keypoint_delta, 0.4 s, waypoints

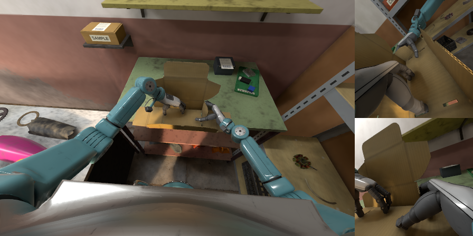R 118 519 375, -85 44 29, 18 -27 95, 77, tips 23 3 125, 21 95 126, 4 95 125. L -22 522 371, 0 100 1, -99 0 -16, 79, tips 13 -2 125, 21 -98 125, 4 -94 125. Base. Head 4 57. Camera 1339, 0 84 54, 100 0 0

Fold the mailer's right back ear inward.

R497510497502512484502500511t479485494i501499500m500500500 L470482501498500482507500494t502504500i501502501m500497501 B500500500
